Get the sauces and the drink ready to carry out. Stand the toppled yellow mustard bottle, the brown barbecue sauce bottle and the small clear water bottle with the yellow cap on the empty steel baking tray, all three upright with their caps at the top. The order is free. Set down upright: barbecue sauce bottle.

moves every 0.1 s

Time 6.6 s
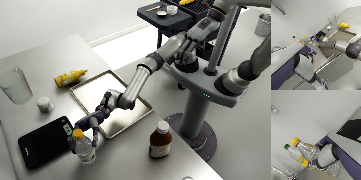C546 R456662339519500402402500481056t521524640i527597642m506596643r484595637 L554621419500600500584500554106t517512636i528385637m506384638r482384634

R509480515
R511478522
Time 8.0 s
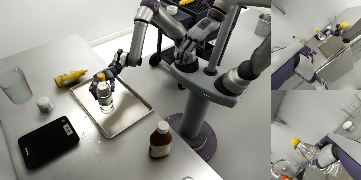C546 R467652395526501404404500474056t521524640i527597642m505596643r484595637 L554621419500600500584500554106t517512636i528385637m506384638r482384634

R501516512
R500514507500499499500
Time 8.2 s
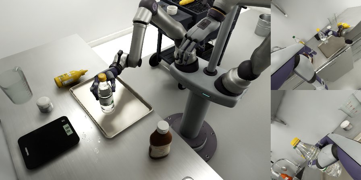C546 R467656398527500404404500473056t521524640i527597642m506596643r484595637 L554621419500600500584500554106t517512636i528385637m506384638r482384634

R501509503
R500504501
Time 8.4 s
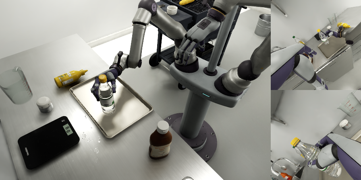C546 R468658398528500404404500472056t521524640i527597642m506596643r484595637 L554621419500600500584500554106t517512636i528385637m506384638r482384634

R499502499
hold
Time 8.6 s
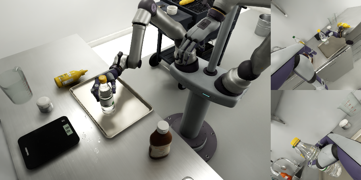C546 R467658398528500404404500472056t521524640i527597642m505596643r484595637 L554621419500600500584500554106t517512636i528385637m506384638r482384634

hold
hold
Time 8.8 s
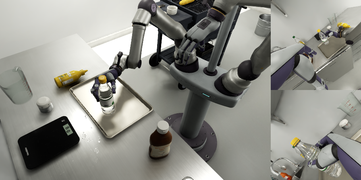C546 R467658398528500404404500472056t521524640i527597642m505596643r484595637 L554621419500600500584500554106t517512636i528385637m505384638r482384634

R499505500499500501500
R498510501
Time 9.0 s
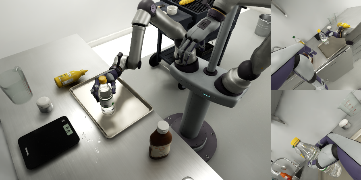C546 R467660398528500404404500472056t521524640i527597642m506596643r484595637 L554621419500600500584500554106t517512636i528385637m505384638r482384634

R498511501499500500500
R498507500
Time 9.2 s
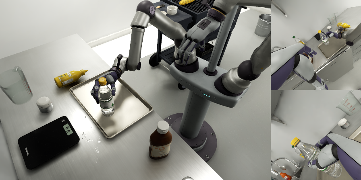C546 R467662398528499404404500472056t521524640i527597642m506596643r484595637 L554621419500600500584500554106t517512636i528385637m505384638r482384634

R498507499499500500500
R499505500
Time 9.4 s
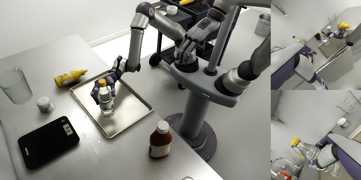C546 R466663398528499404404500472056t521524640i527597642m506596643r484595637 L554621419500600500584500554106t517512636i528385637m506384638r482384634

hold
hold
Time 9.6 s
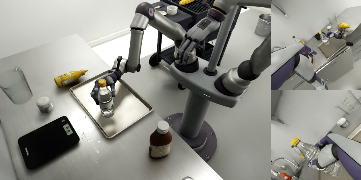C546 R466664398528498404404499472056t521524640i527597642m506596643r484595637 L554621419500600500584500554106t517512636i528385637m506384638r482384634

hold
R500501500t500511499i500496501m500497500r500496500
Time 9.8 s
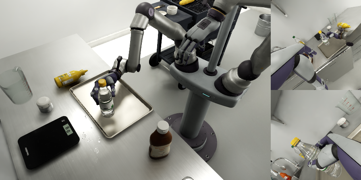C546 R466664398528498404404499472056t521524640i527597642m506596643r484595637 L554621419500600500584500554106t517512636i528385637m505384638r482384634

R499502500t499500500i500499500m500501500r500501500
Rt500499500i500501500
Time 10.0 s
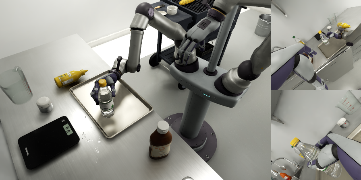C546 R466664398528498404404499472059t521521640i527597642m505596643r484595637 L554621419500600500584500554106t517512636i528385637m505384638r482384634

R499502500i500502500m500502500r500502500
Rt500500499m500503500r500503500
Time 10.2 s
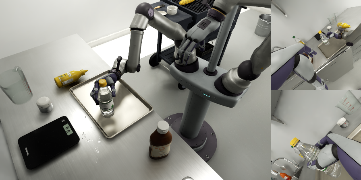C546 R466664398528498404404499472061t521520640i527598641m505597643r484596637 L554621419500600500584500554106t517512636i528385637m506384638r482384634

R499501501t500499499m500504499r500503500
R499500502t497493498i501507499m500504497r499512500
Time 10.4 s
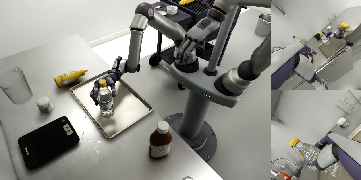C546 R466664398528498404404499472064t521519639i527599641m505600642r484599637 L554621419500600500584500554106t517512636i528385637m506384638r482384634

R499500503t496484497i501511498m500504496r499514499
R498499508t496478497i501512497m500506496r499513498
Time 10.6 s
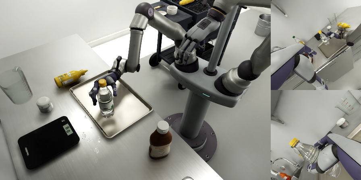C546 R466664399528498404404499472079t519509637i528607640m505602640r483610636 L554621419500600500584500554106t517512636i528385637m505384638r482384634

R497499516500499500500t498480499i501508498m500509498r499508498
R494500525500496500500t499484499i501505498m500512499r500504498
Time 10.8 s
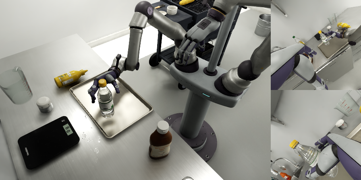C546 R465664404529498404404499471099t517495637i528612638m506608638r483614635 L554621419500600500584500554106t517512636i528385637m505384638r482384634

R490500530500493499500t499489499m500510500r500502499
R487499531501490501500
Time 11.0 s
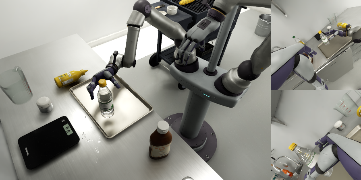C546 R463664409533498405405500467106t517490636i528614638m506614638r482615634 L554621419500600500584500554106t517512636i528385637m505384638r482384634

R487497529501487504500i500501500m500502500
R489496523502487509500
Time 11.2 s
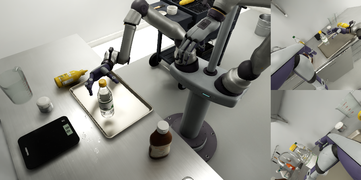C546 R460663417544501410410496456106t516487636i528614637m505616638r482616634 L554621419500600500584500554106t517512636i528385637m505384638r482384634

R491494516503488513500
R492493510504490515500
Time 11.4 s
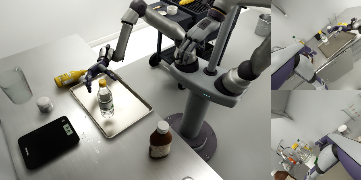C546 R459663419549507413414490451106t516487635i528614637m506616638r482616634 L554621419500600500584500554106t517512636i528385637m506384638r482384634

R493493507504491516500
R494493505504492517500
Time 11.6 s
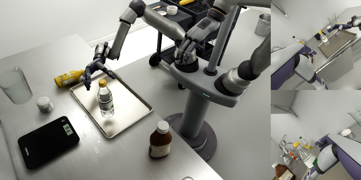C546 R457661421554518418421479443106t516487635i528614637m506616638r482616634 L554621419500600500584500554106t517512636i528385637m505384638r482384634

R494493505503493517500
R495493505503494517500
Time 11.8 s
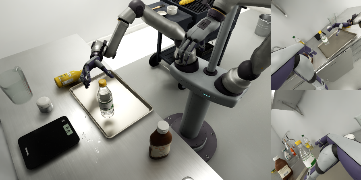C546 R456660423555527421427471438106t516487635i528614637m506616638r482616634 L554621419500600500584500554106t517512636i528385637m506384638r482384634

R496493504503494517500
R495493504503494517500
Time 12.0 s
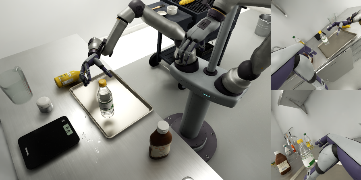C546 R455659423555534424432465435106t516487635i528614637m506616638r482616634 L554621419500600500584500554106t517512636i528385637m506384638r482384634

R495494504503495517500
R495495505504495517500
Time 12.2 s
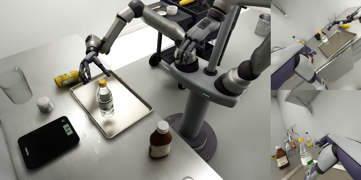C546 R454658425552546428442457431106t516487635i528614637m505616638r482616634 L554621419500600500584500554106t517512636i528385637m505384638r482384634

R495495505504495517500
R494496506503495517500
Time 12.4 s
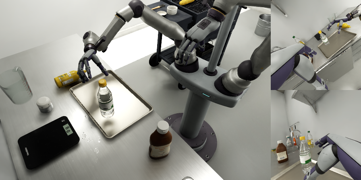C546 R452657426548555431451452427106t516487635i528614637m505616638r482616634 L554621419500600500584500554106t517512636i528385637m506384638r482384634

R494497506503495518500
R493498507504496517500
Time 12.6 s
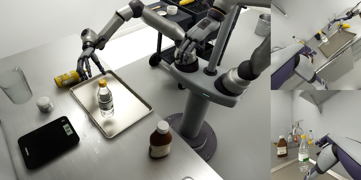C546 R451657428543563435460448424106t516487635i528614637m505616638r482616634 L554621419500600500584500554106t517512636i528385637m506384638r482384634

R493498507504496517500
R493499508504496517500
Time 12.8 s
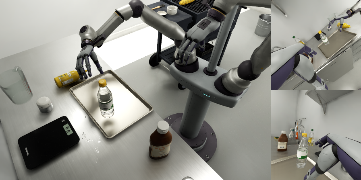C546 R449657429537568437467446422106t516487635i528614637m505616638r482616634 L554621419500600500584500554106t517512636i528385637m506384638r482384634

R493500508504495517500
R492500508504495518500
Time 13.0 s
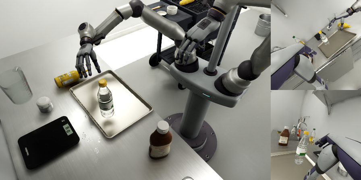C546 R447657431528576441480445419106t516487635i528614637m506616638r482616634 L554621419500600500584500554106t517512636i528385637m506384638r482384634

R492501508505496517500
R492501510505496517500
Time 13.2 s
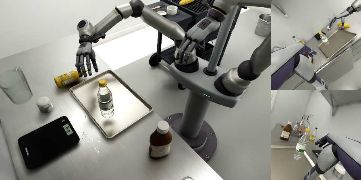C546 R445658433520581445489446416106t516487635i528614637m506616638r482616634 L554621419500600500584500554106t517512636i528385637m506384638r482384634

R492502510505495517500
R491503510505495517500
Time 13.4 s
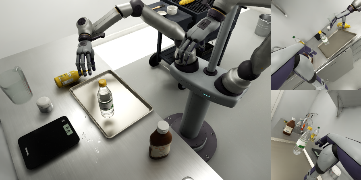C546 R442658436510585449500449414106t516487635i528614637m506616638r482616634 L554621419500600500584500554106t517512636i528385637m505384638r482384634

R491503510505495517500
R491503511505494517500
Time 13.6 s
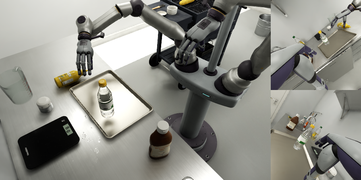C546 R440659438501588453509453412106t516487635i528614637m505616638r482616634 L554621419500600500584500554106t517512636i528385637m505384638r482384634

R491504510505494517500
R491505510506494516500
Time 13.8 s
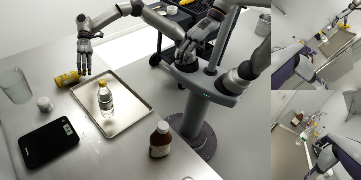C546 R438660441492589456519458411106t516487635i528614637m506616638r482616634 L554621419500600500584500554106t517512636i528385637m506384638r482384634

R491505511506494516500
R490505512506493516500
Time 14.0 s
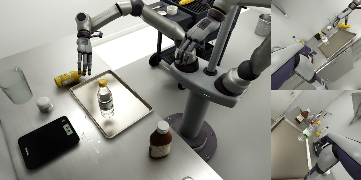C546 R436661443485590459526463411106t516487635i528614637m505616638r482616634 L554621419500600500584500554106t517512636i528385637m505384638r482384634

R489505512506493516500
R489506511506494516500
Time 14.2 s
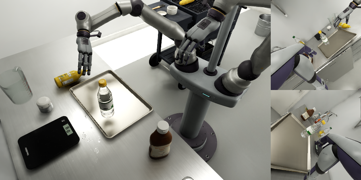C546 R433662445476589462535471411106t516487635i528614637m505616638r482616634 L554621419500600500584500554106t517512636i528385637m505384638r482384634

R489506512506494516500
R489506512507493516500
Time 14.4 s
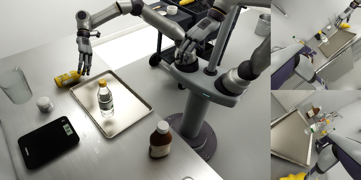C546 R429664449465587465544483412106t516487635i528614637m506616638r482616634 L554621419500600500584500554106t517512636i528385637m505384638r482384634

R488507512507493515500
R488506511506493514500
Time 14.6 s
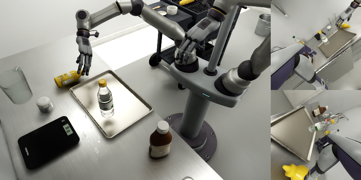C546 R426665451457584468550492414106t516487635i528614637m505616638r482616634 L554621419500600500584500554106t517512636i528385637m506384638r482384634

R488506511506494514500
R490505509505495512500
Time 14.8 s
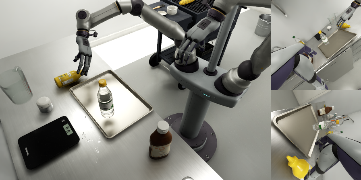C546 R424666454450581469554501416106t516487635i528614637m506616638r482616634 L554621419500600500584500554106t517512636i528385637m505384638r482384634

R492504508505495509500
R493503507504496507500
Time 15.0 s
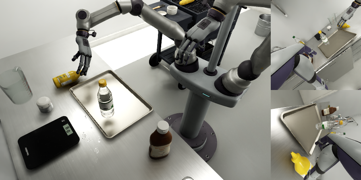C546 R422667455446578470557508418106t516487635i528614637m506616638r482616634 L554621419500600500584500554106t517512636i528385637m505384638r482384634

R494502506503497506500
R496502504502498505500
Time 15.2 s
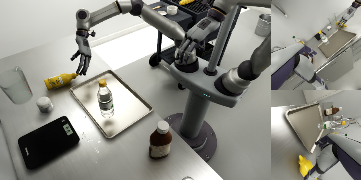C546 R420667457443576470558512420106t516487635i528614637m506616638r482616634 L554621419500600500584500554106t517512636i528385637m505384638r482384634

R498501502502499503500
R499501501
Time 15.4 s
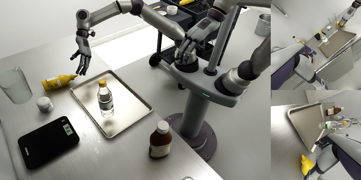C546 R420667457442576471558514420106t516487635i528614637m506616638r482616634 L554621419500600500584500554106t517512636i528385637m506384638r482384634

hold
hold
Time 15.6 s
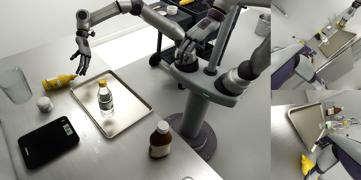C546 R420668457442576471558514420106t516487635i528614637m506616638r482616634 L554621419500600500584500554106t517512636i528385637m505384638r482384634

hold
R497500497500501503500t500507502i500496501m500495500r500495500
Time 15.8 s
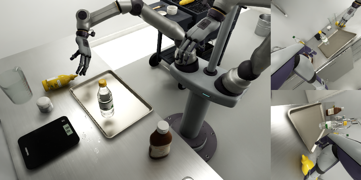C546 R420668457441576471558514420106t516487636i528614637m505616638r482615634 L554621419500600500584500554106t517512636i528385637m506384638r482384634

R494501493500502505500
R492503489501502507500t500506501i500495500
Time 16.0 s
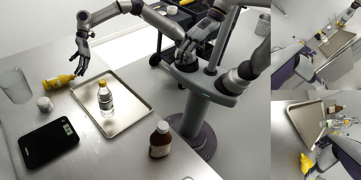C546 R418668456439574472556516419103t516492637i528611638m505612638r483612634 L554621419500600500584500554106t517512636i528385637m505384638r482384634

R490504487501503509500t500502500i500498500m500501500r500498500
R490503487501503509500t500505501i500498501m500499500
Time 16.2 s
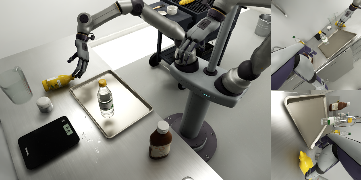C546 R416669453433570474554521418099t516495637i528609638m506612638r483610634 L554621419500600500584500554106t517512636i528385637m506384638r482384634

R491502489501503509500t500499500i500499500
R493502491501503507500t500502501i500498500m500500499
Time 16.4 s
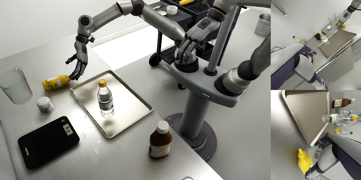C546 R413669450427565477549526417098t516495638i528608639m505611638r483610634 L554621419500600500584500554106t517512636i528385637m505384638r482384634

R495501493500502505500t500509501i500495500m500498500
R496501496500501503500t500517501i499491501m500496500
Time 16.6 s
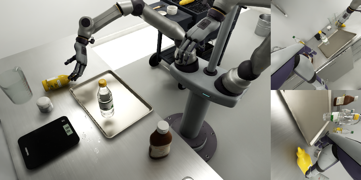C546 R412669449425563478548527416094t517498638i528606639m506611638r483610634 L554621419500600500584500554106t517512636i528385637m505384638r482384634

R498501498t500515501
Rt500489498i501505499m500499500
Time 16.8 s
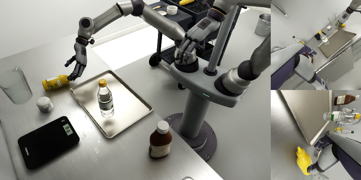C546 R412669449425562478547528416077t517510639i527600640m506608638r483610634 L554621419500600500584500554106t517512636i528385637m506384638r482384634

Rm500501500
hold
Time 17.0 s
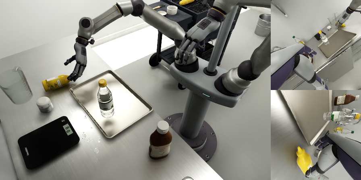C546 R412669449425562478547528416094t516497637i528607638m506608638r483610634 L554621419500600500584500554106t517512636i528385637m505384638r482384634

hold
R493506498t500501500i500498500m500498500r500498500
